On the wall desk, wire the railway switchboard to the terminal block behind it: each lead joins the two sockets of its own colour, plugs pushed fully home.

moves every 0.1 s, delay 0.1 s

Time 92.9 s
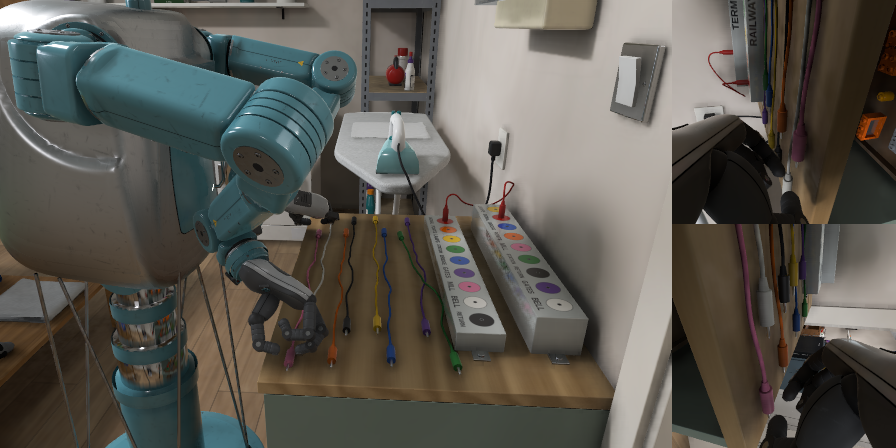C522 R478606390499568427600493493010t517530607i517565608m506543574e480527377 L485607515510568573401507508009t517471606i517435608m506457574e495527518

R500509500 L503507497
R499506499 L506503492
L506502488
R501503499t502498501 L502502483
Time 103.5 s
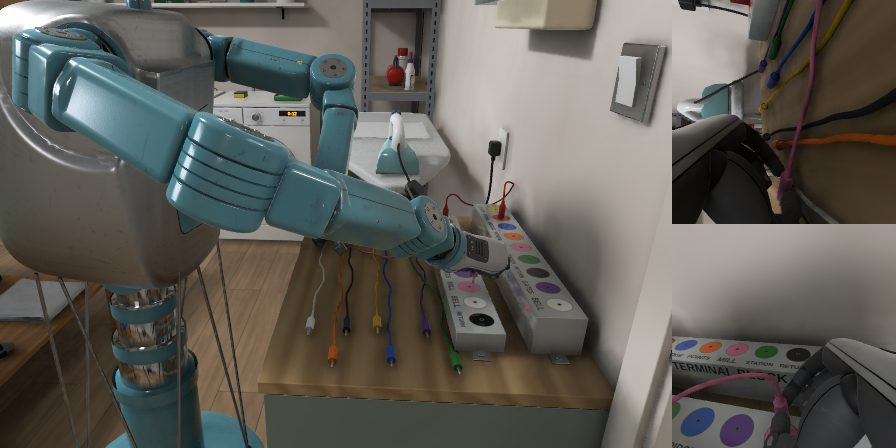C522 R552594432512572569599499483002t516534606i519557608m506544565e469532362 L491609498457575550430507429009t517471607i518435607m507457574e494529513

L500501500
hold
L500500500500499500500
hold
hold
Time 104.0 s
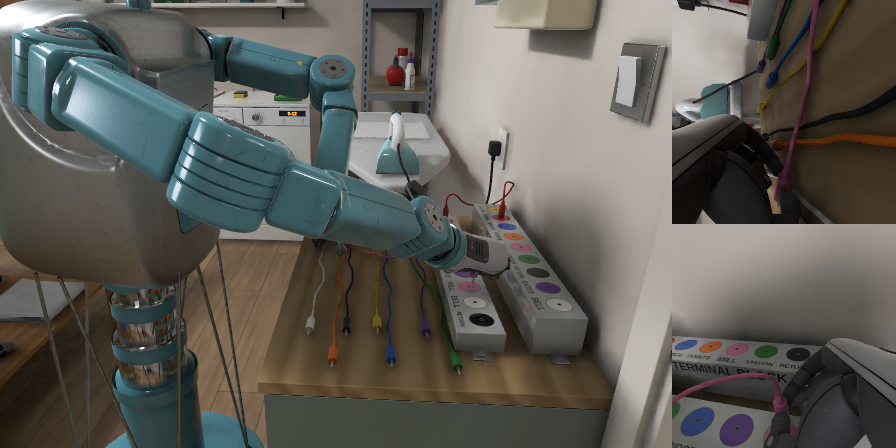C522 R552594432512572569599499483002t516534606i519557608m506544565e469532362 L491609498457575549430507429009t517471606i518435607m507457574e494529513

Lt501497500i500502500
Lt501495500i501505500
hold
Lt500497500i500505500
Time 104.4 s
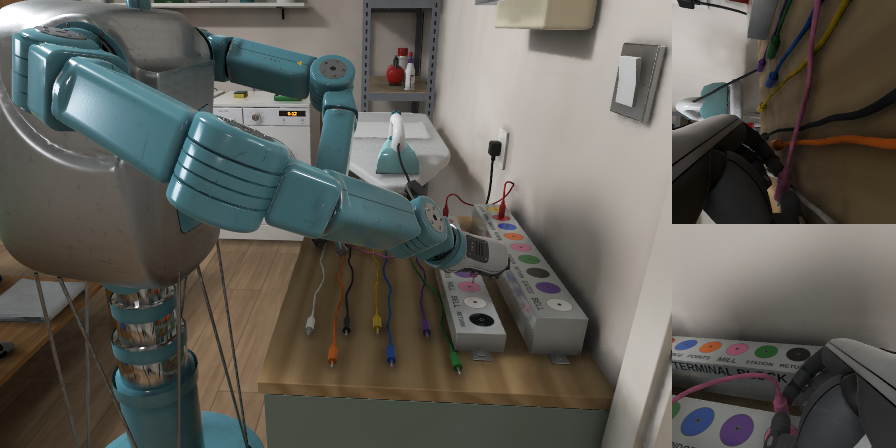C522 R552594432512572569599499483002t516534606i519557608m506544565e469532362 L491609498456575549430507429007t517469606i518437607m507457574e494529513

Rt502503499 Lt500498500i500505500
hold
Lt500501499i500501499
Lt501497498i501504498m500500498
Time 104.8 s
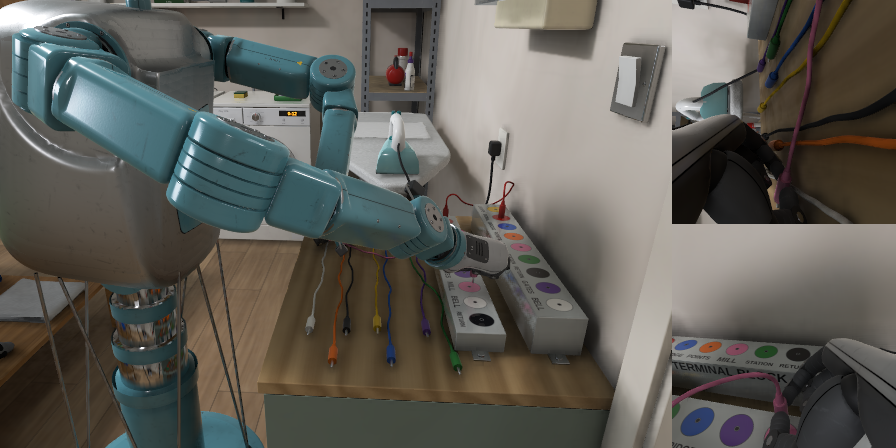C522 R552594432512572569599499483002t517534606i519557608m506544565e469532362 L491609498457575549430507429002t517466607i518442608m507457574e494529513

Lt501494497i501507497m500500497
Lt501493497i501507497m500500497
Li501507497m500500497
Lm500500497
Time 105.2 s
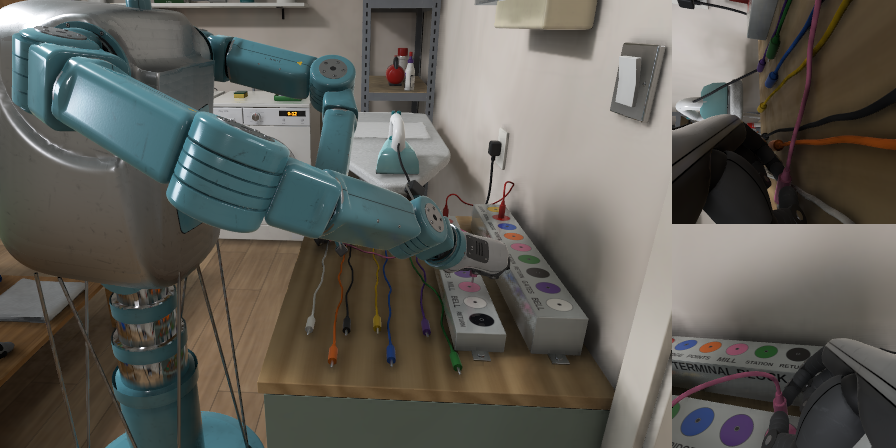C522 R552594432512572569599499483002t517534606i519557608m506544565e469532362 L491609498457575549430507429001t518465606i518443608m507456571e494529513

Lt500493497m500500497
Lt501493497m500500497
hold
L501497499i502507496m500500497
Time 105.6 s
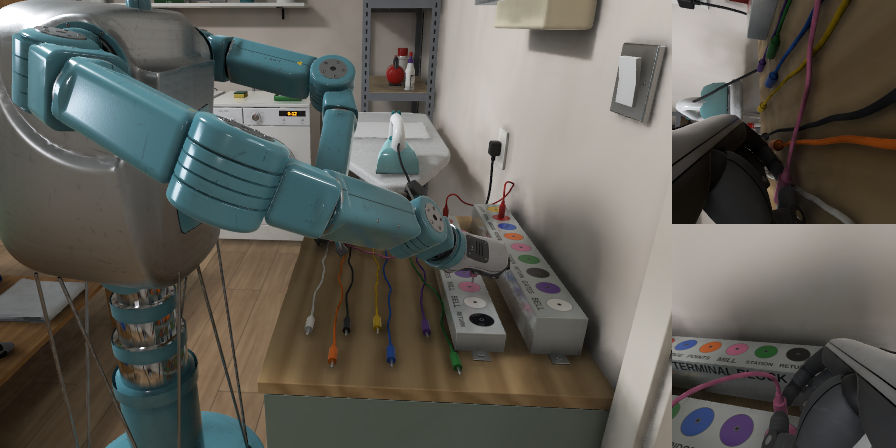C522 R552594432512572569599499483002t517534606i519557608m506544565e469532362 L491609498457575549430507429001t518465606i518443608m507456568e494529513

L502492497
L504487496m500500497
L505483495
L506478493
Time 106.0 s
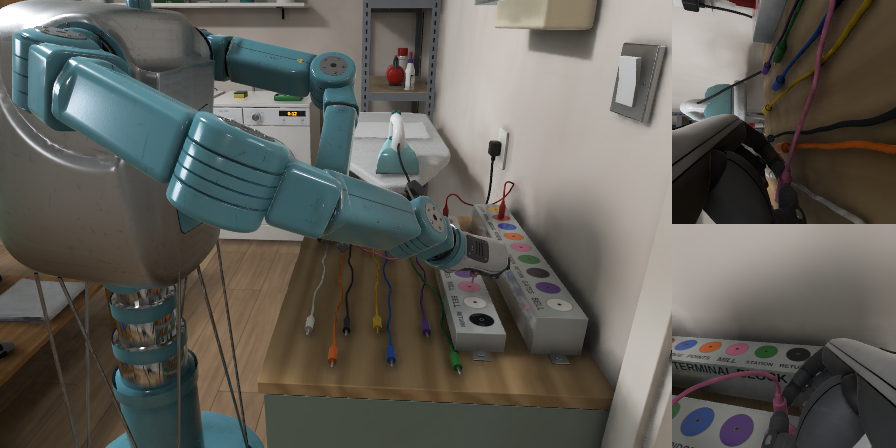C522 R552594432512572569599499483002t517534606i519557608m506544565e469532362 L492606497457575549430507429000t518465606i520443608m507456565e495527513

L506476492m500499499
L504485495
hold
hold
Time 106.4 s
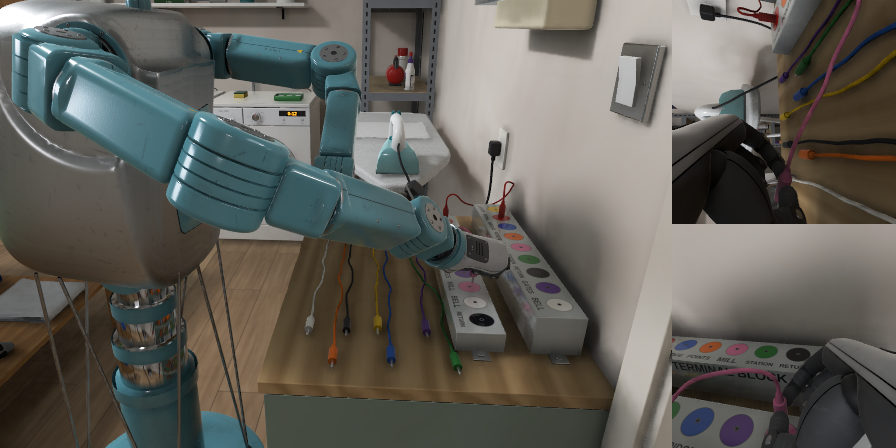C522 R552594432512572569599499483002t517534606i519557608m506544565e469532362 L494597495457575549430507429001t518465606i520443608m507456563e495522513

L500500500
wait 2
L512493495
L525485489498501498500e500494497
Rt499504499 L533479484493502495500e501483500
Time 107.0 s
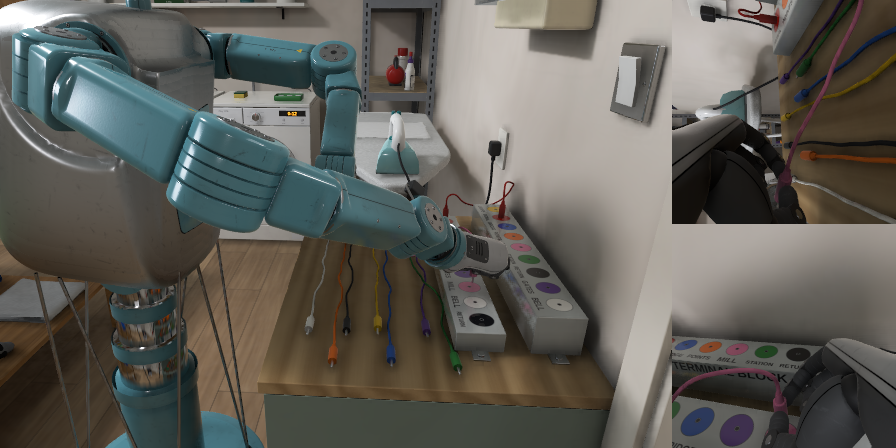C522 R552594432512572569599499483002t517534606i519557608m506544565e469532362 L496596494456575549430507429001t518465606i520443608m507455563e495522512

L536477483487504492500e502474504
L540475482483505488500e502471511
L544473480480506486500e501472516
L548472479477507485500
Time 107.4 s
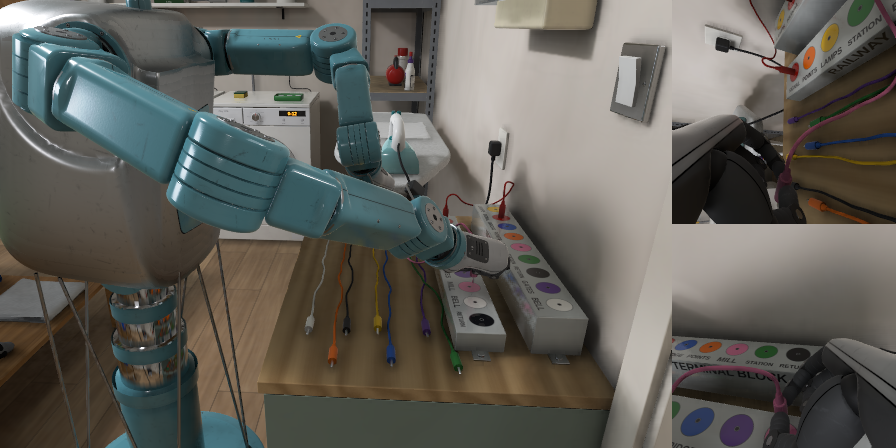C522 R552594432512572569599499483002t516534607i519557608m506544565e469532362 L511587486468587538427503431001t518465606i520443608m507455563e496512514

L550471477475507483500
L552471477474507482500
L555471476473507482500
L556473476473507481500
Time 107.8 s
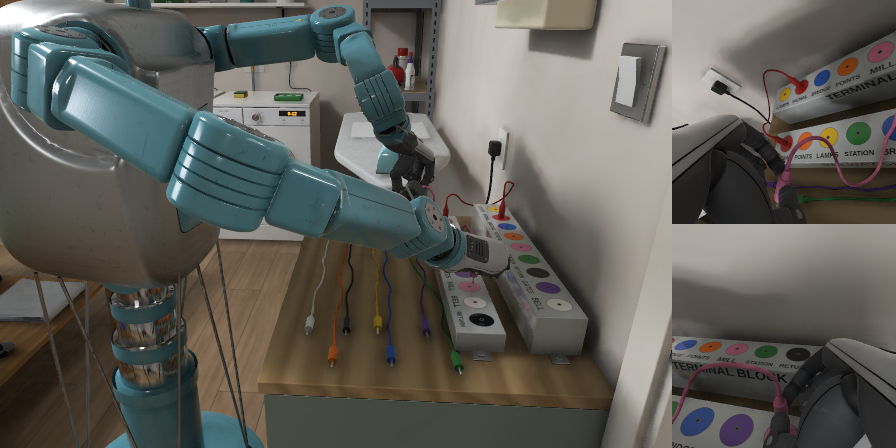C522 R552594432512572569599499483002t516534607i519557608m506544565e469532362 L534575475492600506421497439001t518465606i520443608m507455563e496504523

L556475476473508481500
L556479475473508482500
L556485475474507482500
L554498477476506483500e502525497
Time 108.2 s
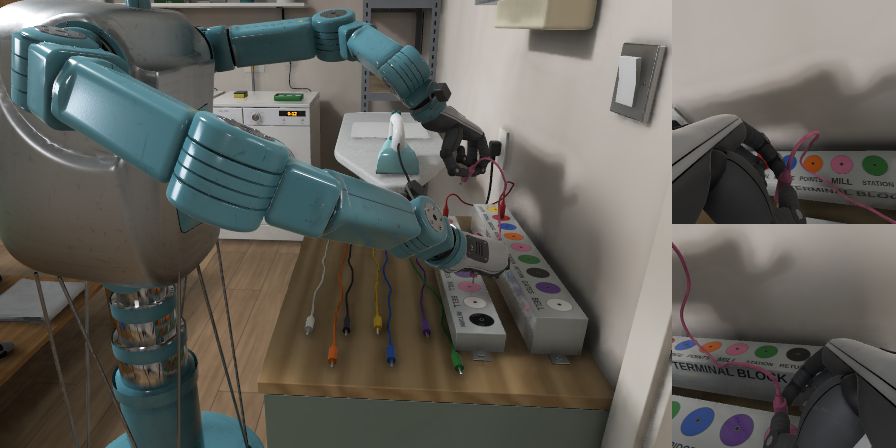C522 R552594432512572569599499483002t516534607i519557608m506544565e469532362 L561563461518591462413497451001t518465606i520443608m507455563e496509530

L548512479478506485500e501532491
L533529486480505487500e500541494
L518542493483504489500e497546498
L507546498489503492500e495543498
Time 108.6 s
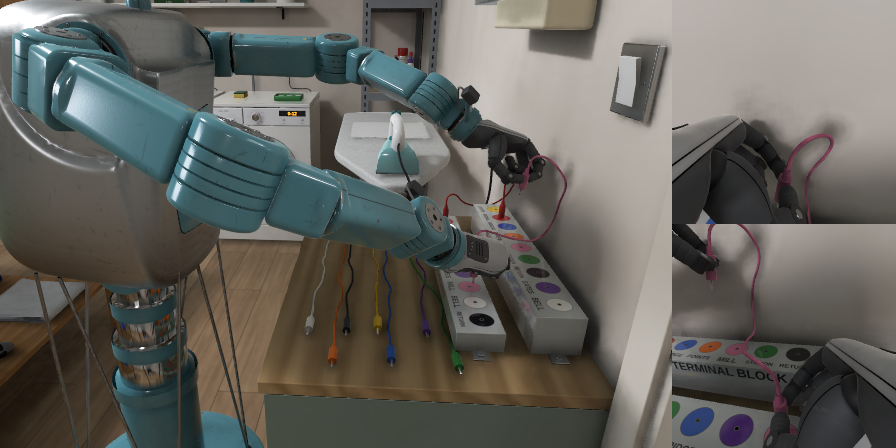C522 R552594431512572569599499483002t516534607i519557608m506544565e469532362 L579567453530573438409501458001t518465605i520443608m507455563e497519528

L501541499494502496500
L499532499497501498500
L499523500
L499514500
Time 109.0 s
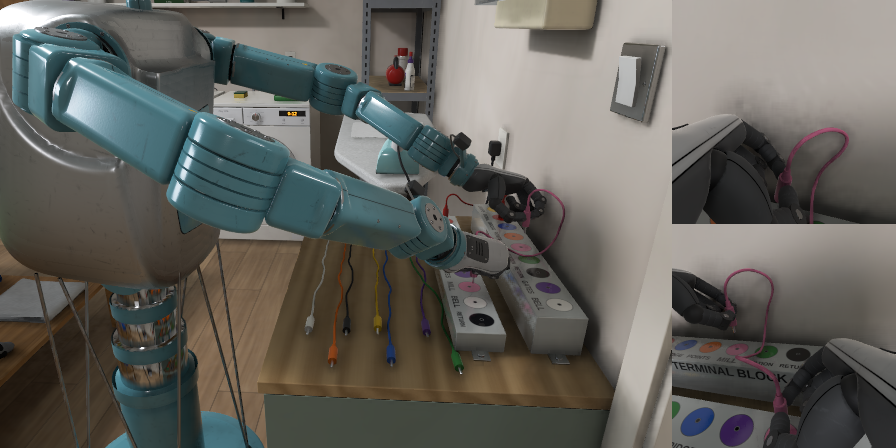C522 R552594432512572569599499483002t516534607i519557608m506544565e469532362 L580584451532563429408503461001t518465605i520443608m507455563e494535526

L500507500
hold
hold
hold
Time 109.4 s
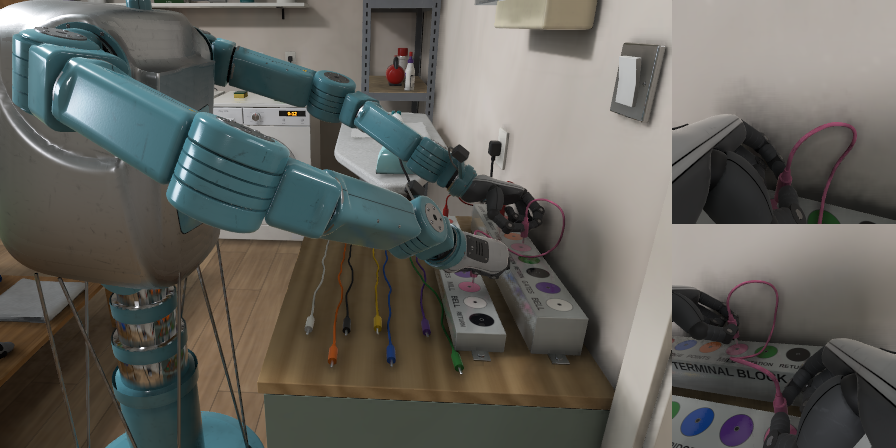C522 R552594432512572569599499483002t516534607i519557608m506544565e469532362 L580586452532563429408503461001t518465605i520443608m507455563e494536525

hold
R498502500502500499500 L499502500499499500500
R496504500503500499500 L499505501498499500500
R497505500 L499505501498500500500
R499504501 L500503501
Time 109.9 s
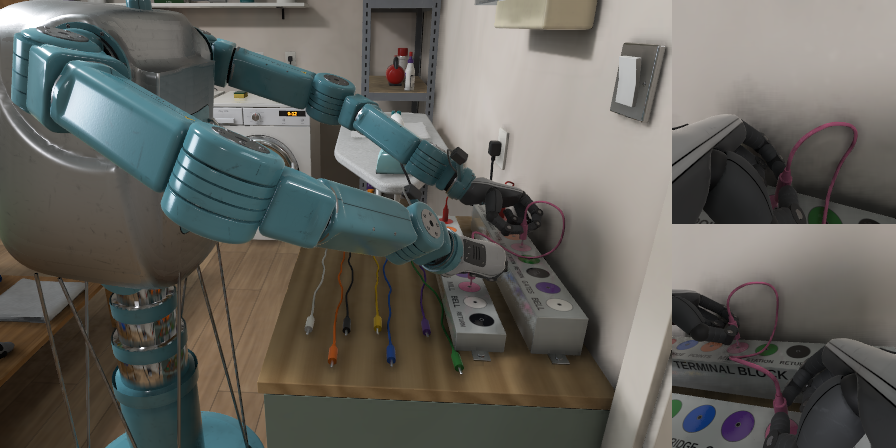C522 R551595432513570571599499483002t516534607i519557608m506544565e468535361 L580588452533561428408502460001t518465605i520443608m507455563e493538526

R500503501 L501504500
R500504500t501504498 L500505500
hold
hold
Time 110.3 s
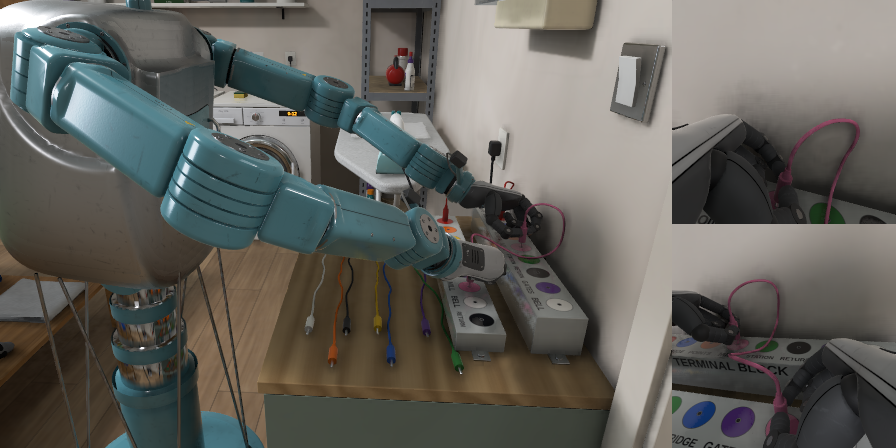C522 R551597432513570571599499483002t517534607i519557608m506544565e468536361 L580589452533561428408502460001t518465605i520443608m507455563e493539525

hold
R500501500 L500502500t500492497i500509496
L500503500t501488494i501512493
hold
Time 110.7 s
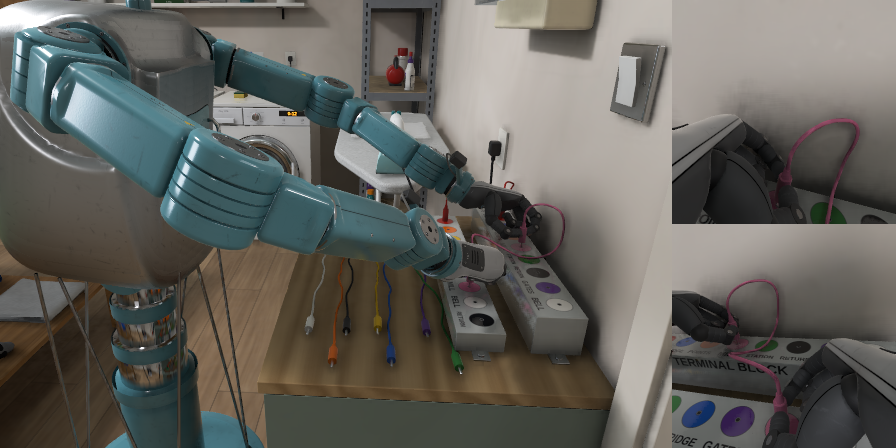C522 R551597432513570571599499483002t517534607i519557608m506544565e468536361 L580589452533561428408502460001t518465605i519443608m507455563e493539525

L500504499i502513493
L501504500t501488494
L501505501
L501505501
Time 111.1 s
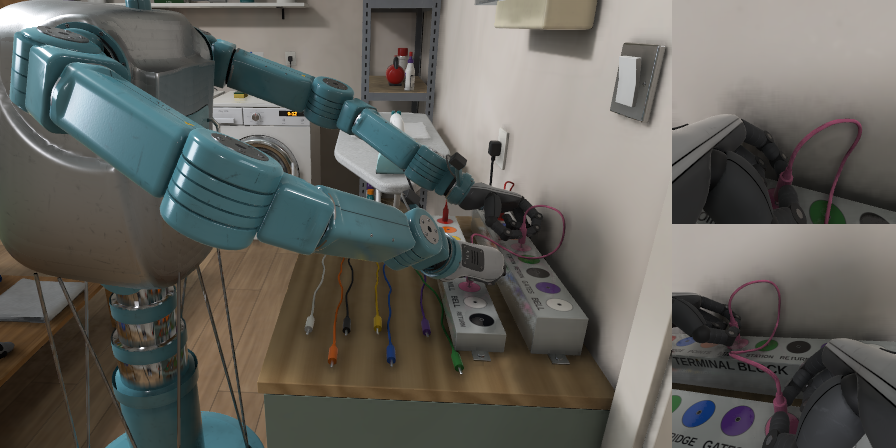C522 R551597432513570571599499483002t517534607i519557608m506544565e468536361 L580590452533561428408502460000t518465605i522444608m507455563e493540525

L501506501
hold
L501505501
hold
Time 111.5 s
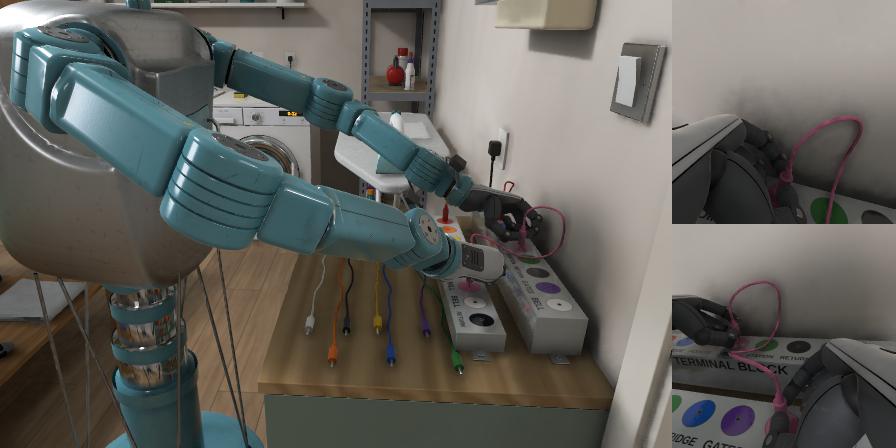C522 R551597432513570571599499483002t517534607i519557608m506544565e468536361 L580591452533561428408502460000t518465605i522444608m507455563e492540524

L501505501
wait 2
Rt501507497i501494497 L501505501
R500502500t501511494i501490494
R500503500t501512493i502489493m500500499
R501504500t501513493i502488493m500501498
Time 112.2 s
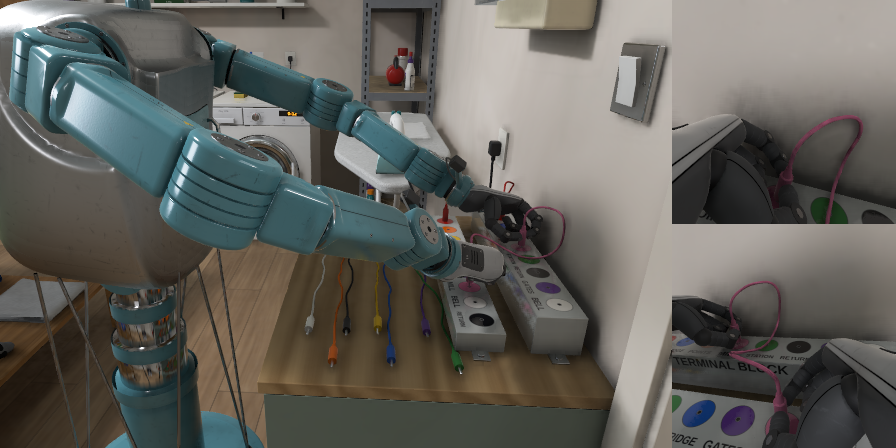C522 R551597432513570571599499483001t517534607i518557608m506544565e468537361 L580591452533561428408502460000t519465605i522444608m507455563e492541524

R501505500t502515492i503486492
R500505500t502517490i503484490
R500506500t502520488i504482488m500500499
R500506501t503522486i505480486
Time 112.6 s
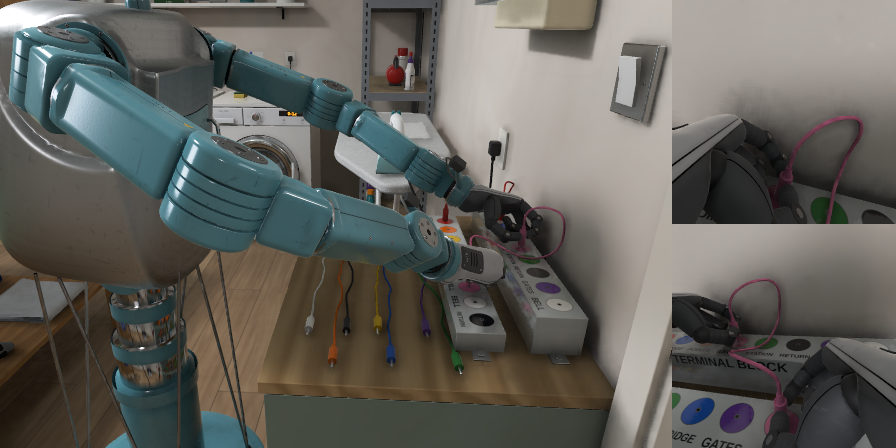C522 R551598432513570571599498484002t517534606i519557608m506545563e468537362 L580591451533561428408502460000t519465605i522444608m507455563e492541524

R501506500t503524484i504478483 L501505501
R501507500t504525483i505477482
hold
R500506500
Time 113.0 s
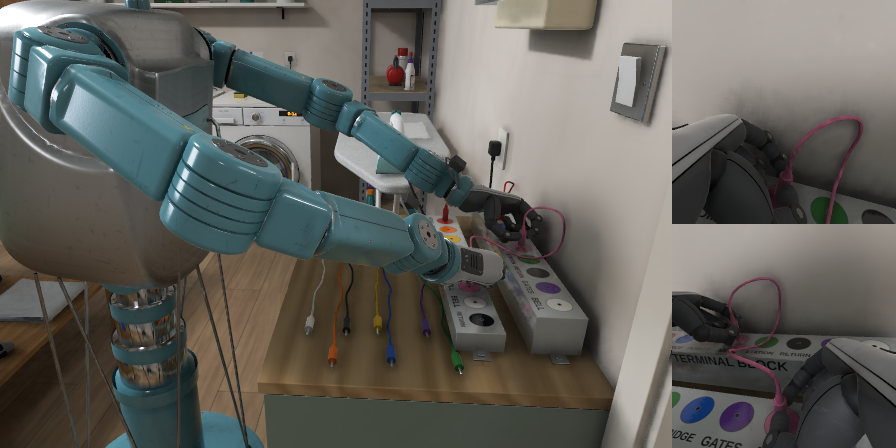C522 R551598432513569571599498484001t517535606i519557608m506545563e468538362 L580591452533561428408502460000t519465605i522444608m507455563e492541524

hold
hold
R500507500
R500508500
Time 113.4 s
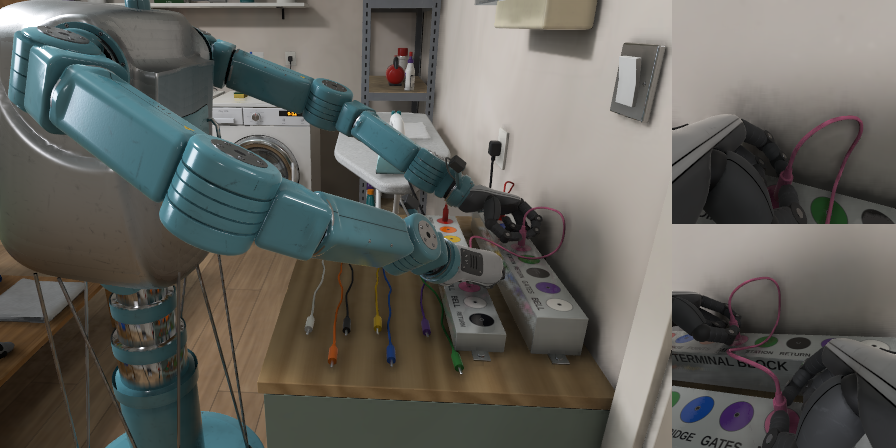C522 R551598432513569571599498484001t517535606i519557608m506545563e468538362 L580591451533561428408502460000t519465605i522444608m507455563e492541524

R500510500
R500511501
R499512501
R499509501
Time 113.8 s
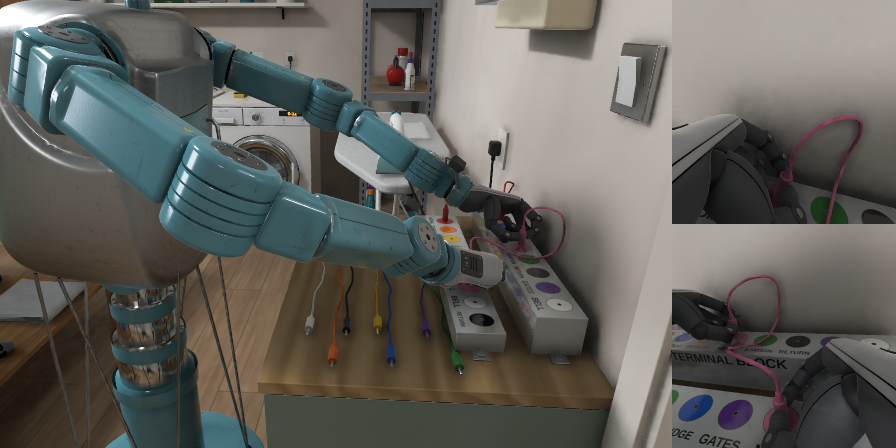C522 R551600432513569571599498483001t518535607i519557608m506545563e468539362 L580591451533561428408503460000t519465605i522444608m507455563e492541524

R499509500 L501505501
Lt502488495i500512492
hold
hold
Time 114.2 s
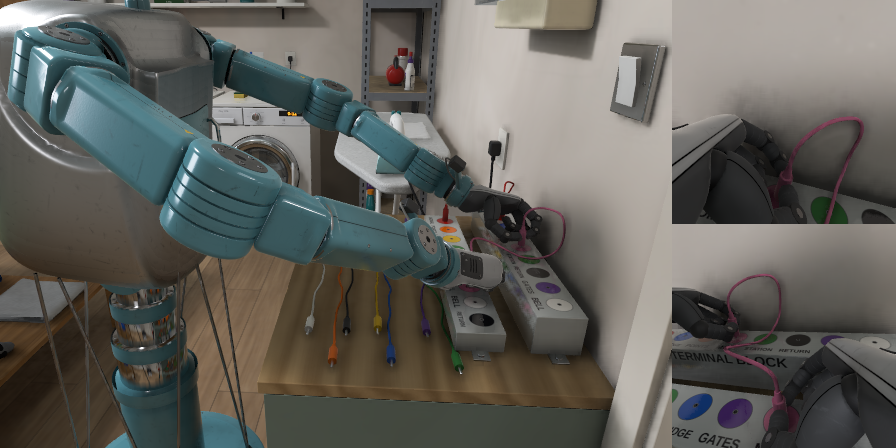C522 R551600432513569571599498483001t518535607i519557608m506545563e467539362 L580591452533561428408503460000t518465605i519444608m507455563e492541524

hold
hold
R499506500t501518489i503483489 L499503500t501492497i502509495
R499503500t500506497i501494497 L499501500t500498499i500503499
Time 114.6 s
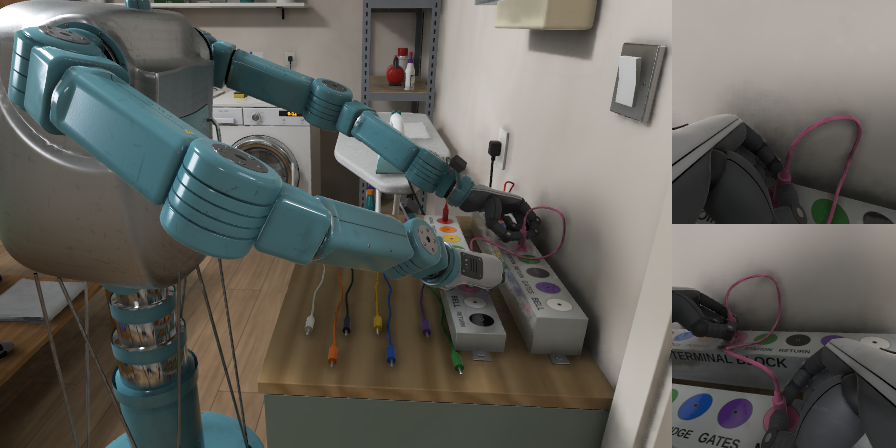C522 R551600432513569571599498484001t518535607i519557608m506545563e467539362 L580591452533561428408503460000t519465605i518444608m507455563e492541524

R499502500t500499500i500501500 Lt500501500i500499500
Rt500498500 Lt500502500
Rt500497500i500502500 L499500499504500502500t500502500i500498499
Rt500496501i500502500 L499499499509499505500t500503500e506481491
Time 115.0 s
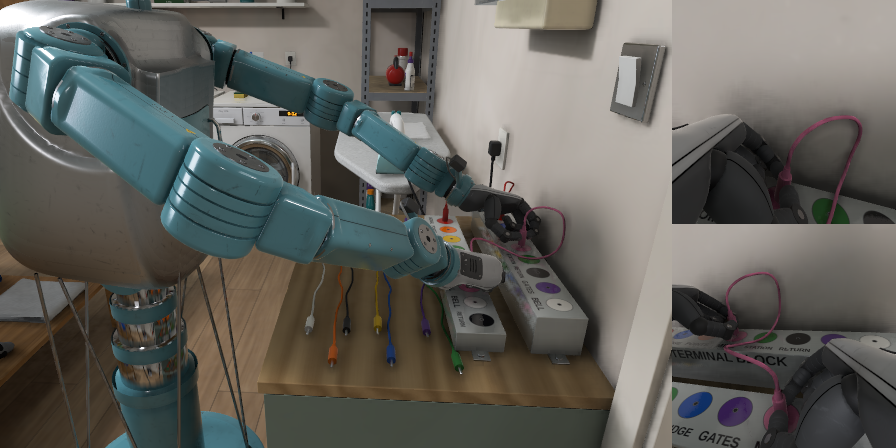C522 R551600432513570571599499483004t518533606i519559608m506545563e467539362 L580591452532563429408502460003t519467605i518441608m507455563e493540524

Rt500496500i499504500 L499497499511499506500t500504500i499497499
R500499500t500498500i499504500 L499496499511499506500t500503500i499497500
Rm500500502 L499497500510499506500t500499500
R501500500m500499506 L500497500510499506500t500499500i500498500m500500502
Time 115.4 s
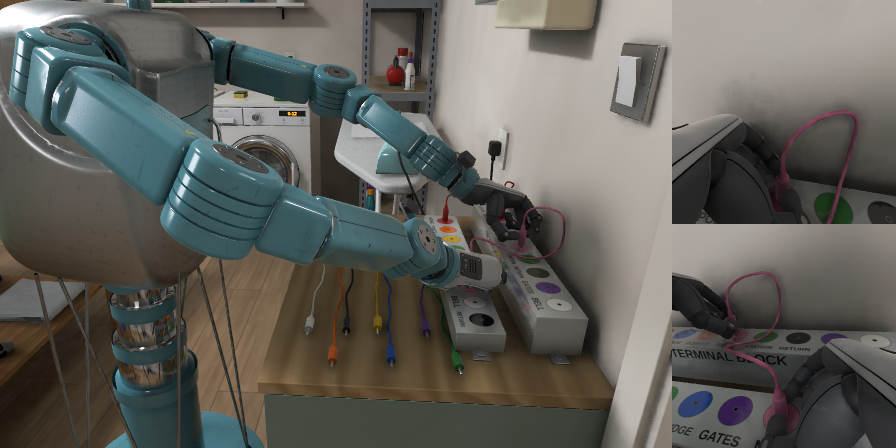C522 R550600432513570571599499484009t518530607i518563608m506545563e467539362 L579590452528574439409501459008t519470605i518438607m507455563e494533520

Rm500498507 L500499500507499504500i500499500m500501506
Rm500499508 Lt499500501m500502507
Rm500500506 Lm500501507
Lm499500505
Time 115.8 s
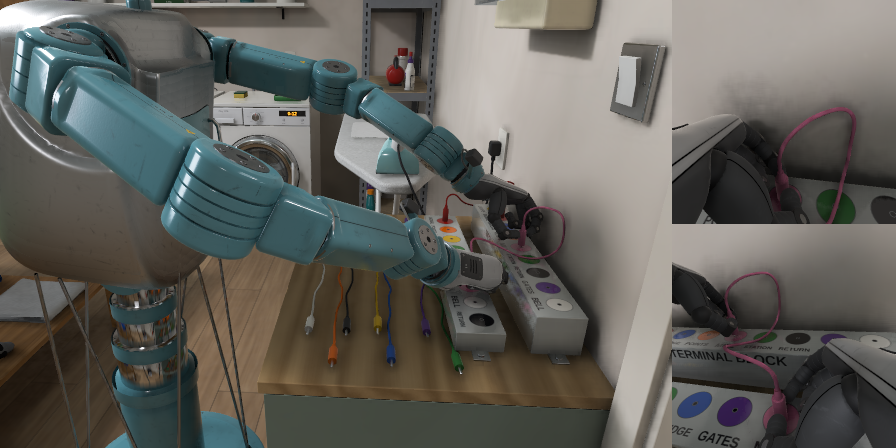C522 R551600432513570571599499483008t518530607i518563608m506543572e467539362 L579590452525580446409500458006t518469606i518437607m507457570e495530516

Rt499501500 Lt499498500i500502500m499499504
Rm500500501 L500501501t500495500i501505500
L500501502
Li500505500
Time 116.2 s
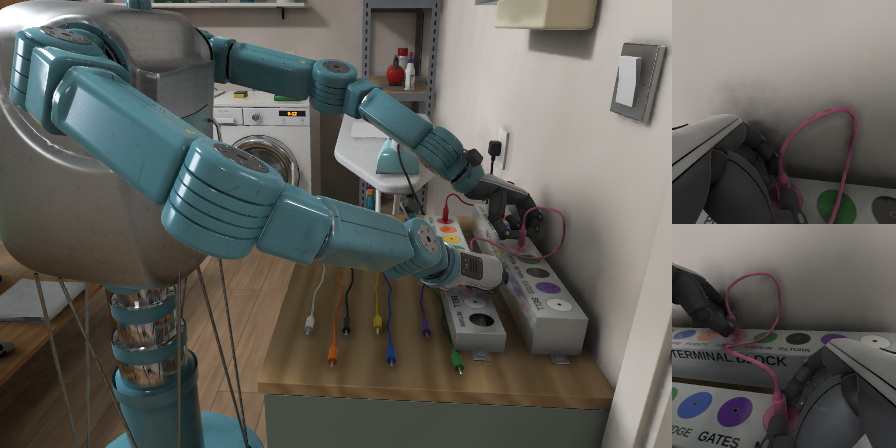C522 R551600432513570571599499483008t517531607i518563608m506543574e467539362 L579590452525580446409500458003t518466606i518440608m506456573e495530517

Lt500502500i499500500
Lt501493495i502508495m500500499
Lt502484490i504516489m500500497
L501501500t503478485i505521484
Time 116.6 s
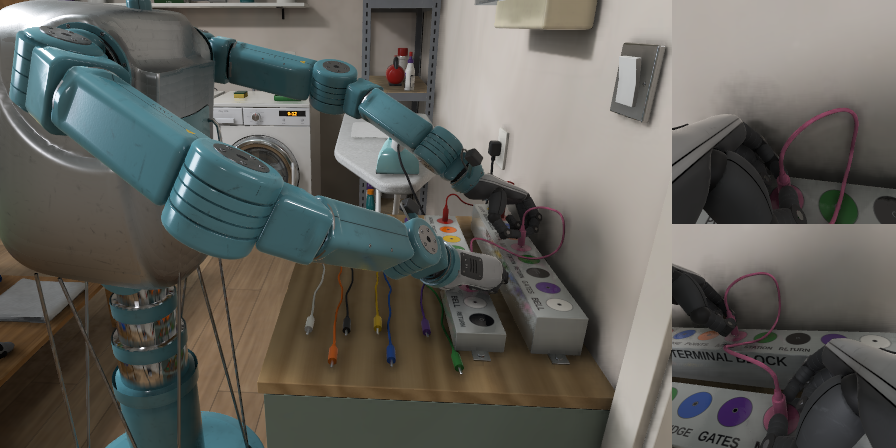C522 R551600432513570571599499483007t517531607i518563608m506543574e467539362 L579590453525580446409500458001t518465605i519441607m506456573e495530517

Lt503479486i504521485m500500497
Lt503478486i505522485m500500497
L500502500m500500497
L500503500t502478485i505523484m500500497
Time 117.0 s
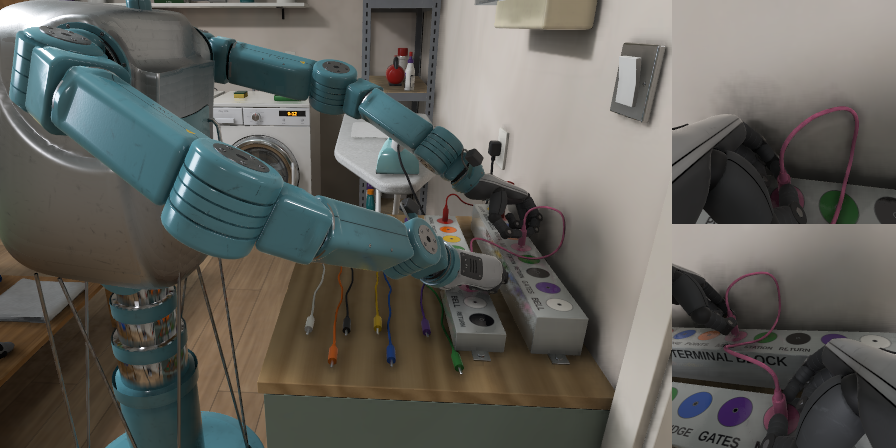C522 R551600432513570571599499483007t517531607i518563608m506543574e467539362 L579590453525580445409500458000t519464606i519441608m506456569e495530517

L500505499m500500497
L500507499
L500508499m500500497
L499509499
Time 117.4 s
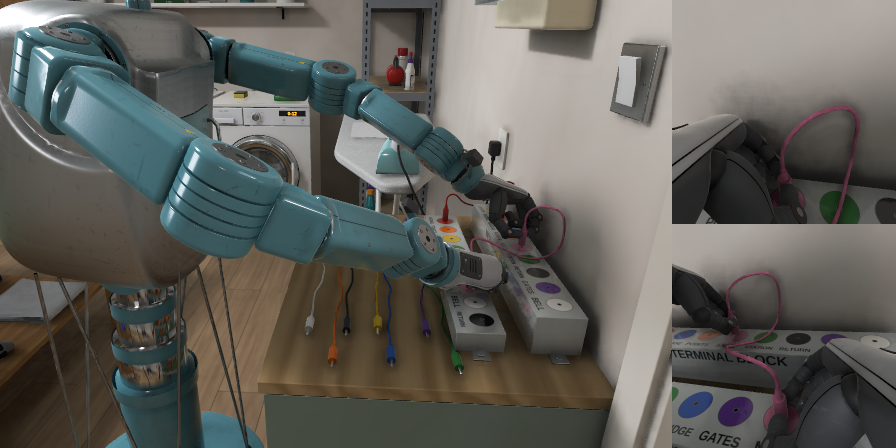C522 R551600432513570571599499483007t517531607i518563608m506543574e467539362 L580590453526580445409501458000t519464606i518442608m506456566e494531516

L499510499
L499511499i505522484m500499498
L499512499
L498512499
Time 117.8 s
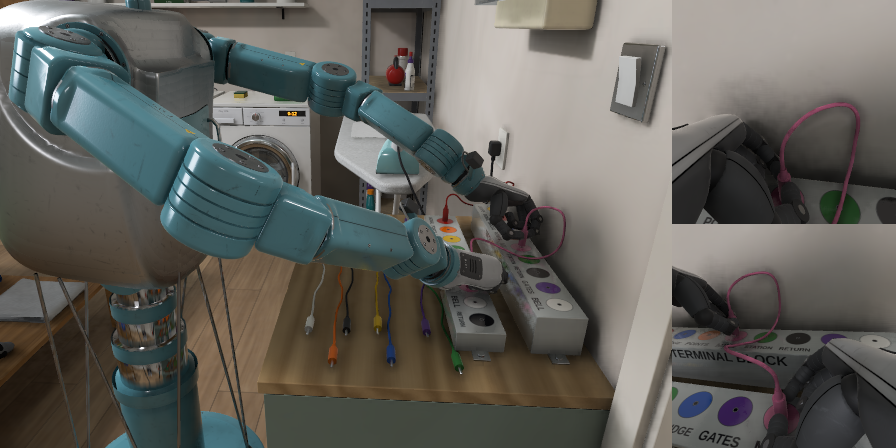C522 R551600432513570571599499483007t517531607i518563608m506543574e467539362 L580591453526580445409501458000t521464606i519442607m506456563e494531516

L498513499
hold
hold
hold
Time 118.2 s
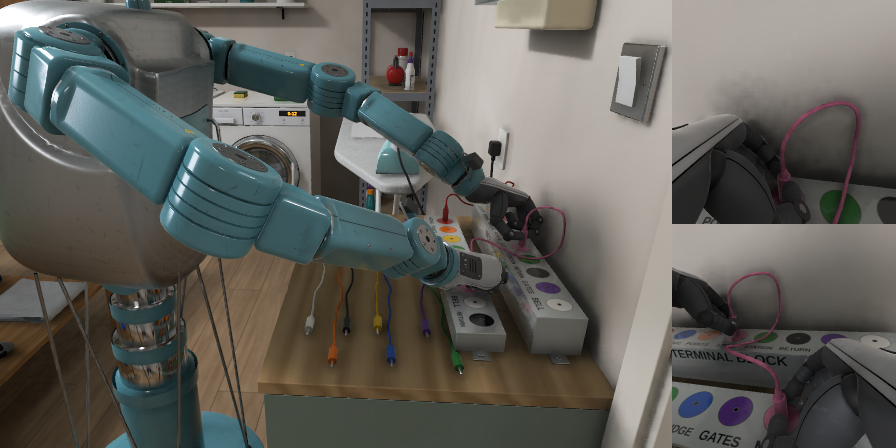C522 R550600432513570571599499483007t517531607i518563608m506543574e467539362 L580592453526580445409501458000t522464606i519442606m506455563e494532515

L496510499
L496509498
L496510498
L495511498
L495512498
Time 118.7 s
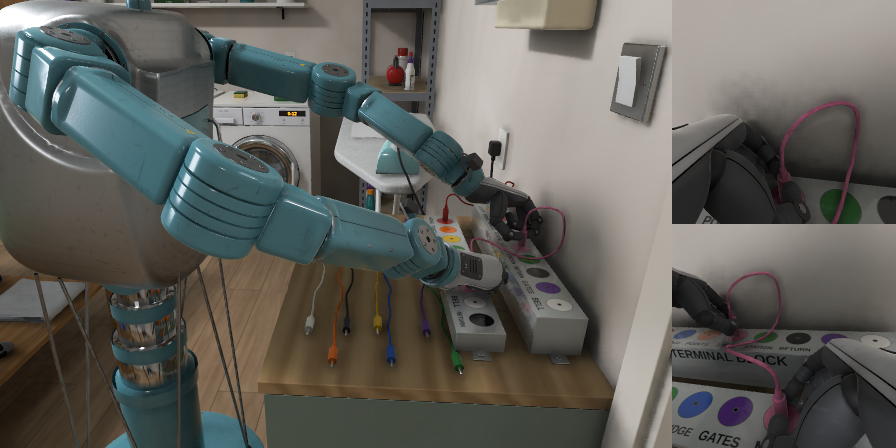C522 R551600432513570571599499483007t517531607i518563608m506543574e468539362 L580592453526580446409501458000t522464606i519442606m506455563e494532516

L496512497
L496511498
hold
hold
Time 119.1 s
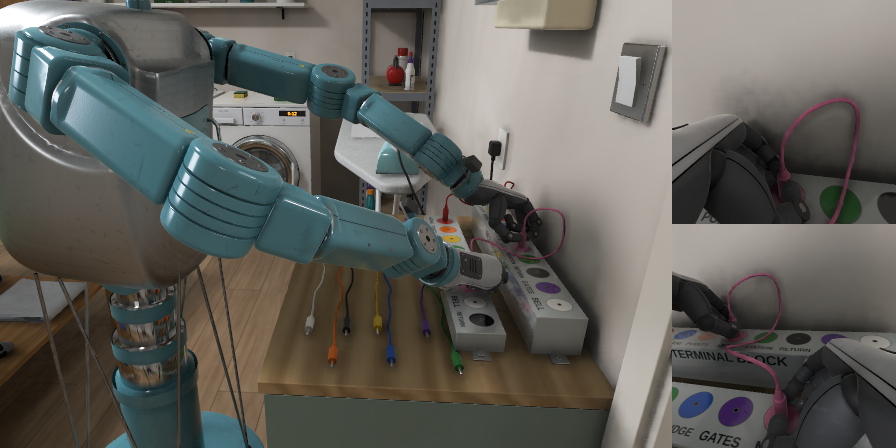C522 R551600432513570571599499483007t517531607i518563608m506543574e467539362 L580593453526580446409501458000t522463605i519442607m506455563e494533516

R500500500t500498500i499501500 L497506499t499488494i502512494
L498503499t499500500i500501500
L499502499t500501500i500499500
R500499500i500500499 L499501499t500502500i500499500
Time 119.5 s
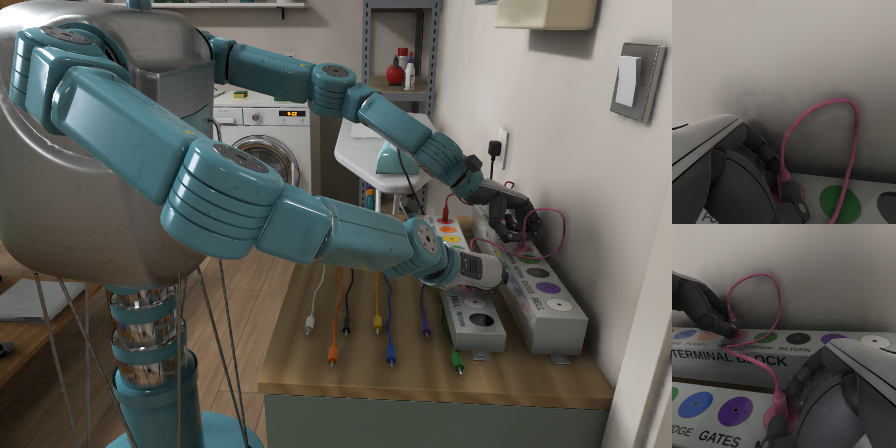C522 R551600432513570571599499483009t517530606i517564608m506543574e467539362 L579592453526580446409501458001t522464605i518441607m506455563e494532516

Lt501503501i500498500
R500498499 L499499501t501503500i500498500
R499494495 L498494504t500504500i499496500e502491507
R498490491 L496488507t500503500
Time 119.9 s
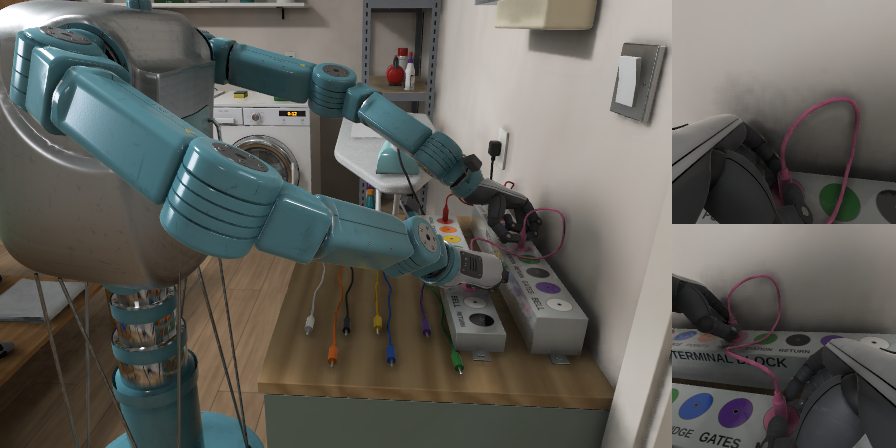C522 R550599431513570571599499483010t517529606i518564607m506543574e467538362 L579592453525580445409500458005t523467606i518439607m506455563e494532516

R496484489 L492480512t499502500i500498500m500501502
R493480487499500501500 L487475517501501501500t497501500i500499500m500501506
R488476486495500501500 L479473524505502501500t496501500
R481475485489500501500 L470475529510503502500m500500506e500469541
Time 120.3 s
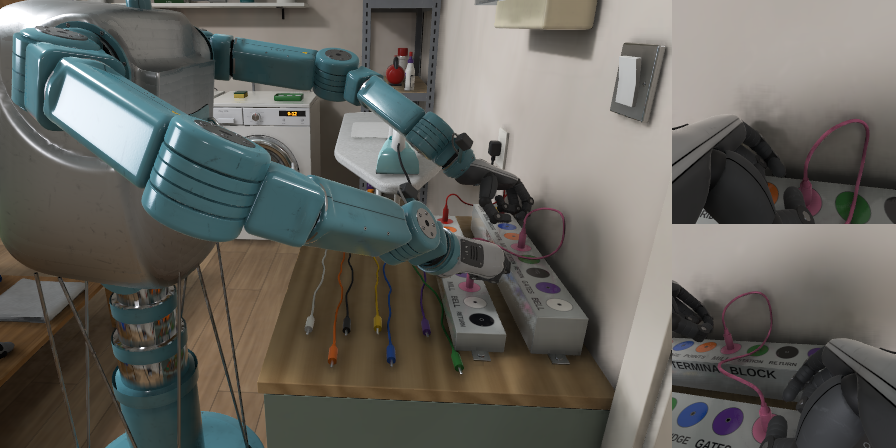C522 R548592426513571569599499483010t517529606i518564607m506543574e465532357 L575583459525581446409500459008t521469606i518436607m506456566e496525527

R473476485484499501500e488468481 L461478534514504502500t498501501m500500506e496466540
R467478485480499502500 L456483537518505503500m500500505e493467537
R461480486477500503500 L451488540521505504500e490469533
R456485487475500503500 L447492541523506504500t499500500m500500502e489472528
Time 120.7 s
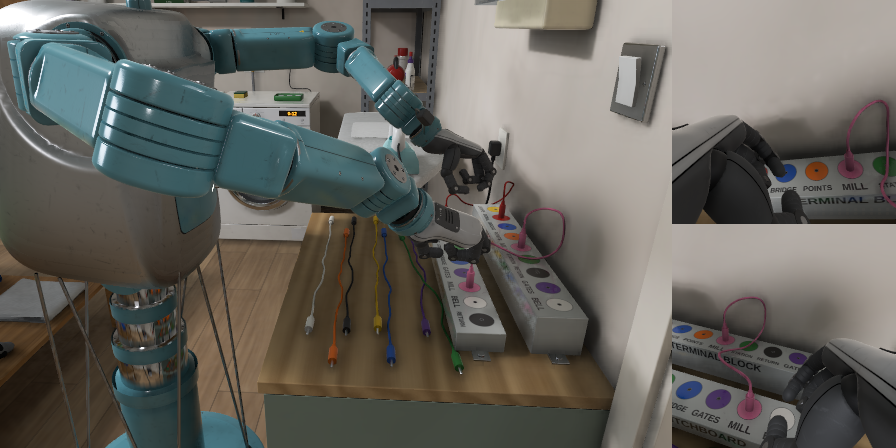C522 R536582419511586550599497484010t517529606i518564607m506543574e460520349 L558575475520591464407507465009t518470606i518435608m506456573e495512544

R452490488473499503500 L444496542525507504500e488474525
R450495490471499503500 L443501543527507505500e489477519
R450499491470499503500 L443505543527506505500e491481513
R450504492470500503500 L443510542528507505500
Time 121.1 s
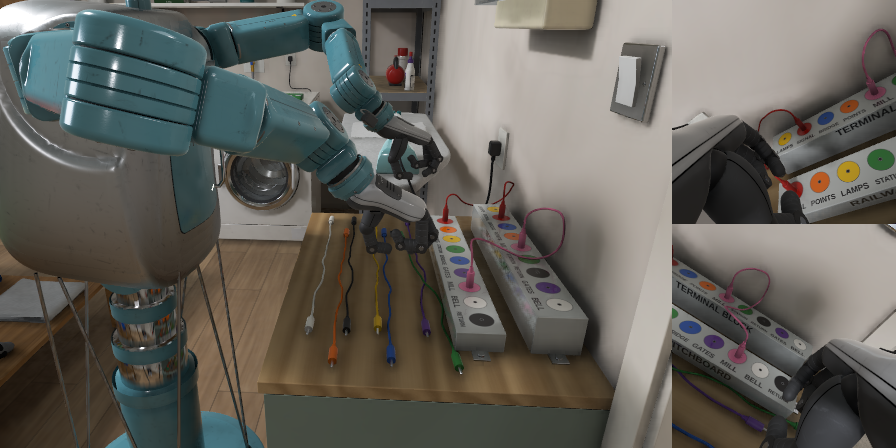C522 R515579413508599513599494486010t517529606i518564607m506543574e457511346 L534574494514599497403513478009t518470606i518435608m506457574e490501555

R452511494470500504500 L444515541528507505500e499491498
R455516495470500504500 L447518538527507504500e503497491
R460522496471500503500 L451522535527506504500e509508483
R466526498473500503500 L455527532526506504500e514516476
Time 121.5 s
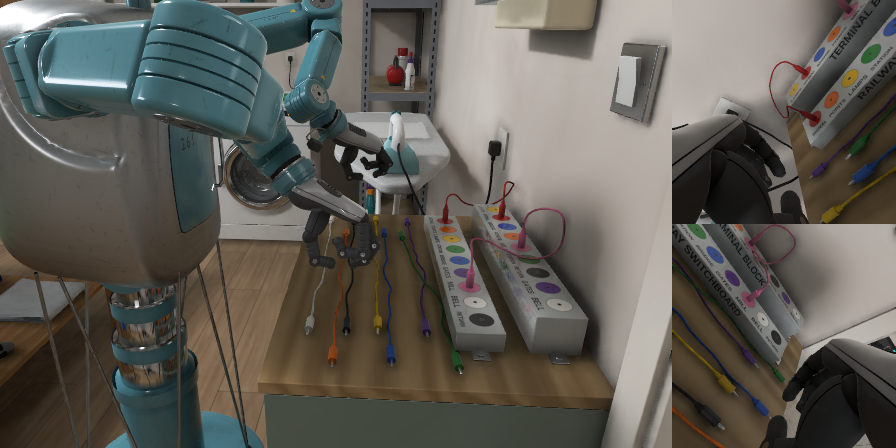C522 R495583408503595470599493488010t517529606i518564607m506543574e467510356 L511579513511593534401514493009t518470606i518435608m506457574e489497556

R473530499475500503500e535524558 L462532527524506504500e515526469
R481530500476499502500e530516563 L470533521522505504500e514534467
R487527501479499502500e521515558 L478534514519504503500e511537467
R492525501483500502500e512519545 L485533509516504502500e507537471
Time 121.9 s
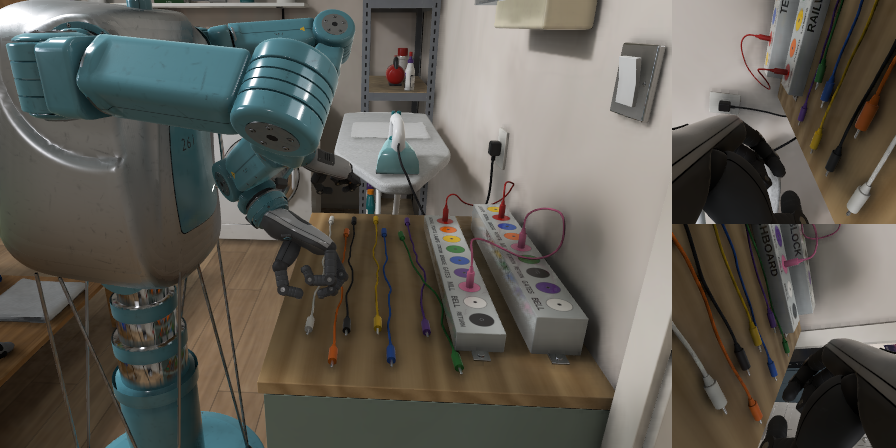C522 R485595406501579438599493492010t517529606i518564607m506543574e481518379 L496592525511578562401510505009t518470606i518435608m506457574e494507544

R497520501489500501500e506517529 L492526504511503502500e503528479
R499514501493500501500e502512517 L496519502507501501500e502520487
R499507500e501506508 L499510501e500509494
hold
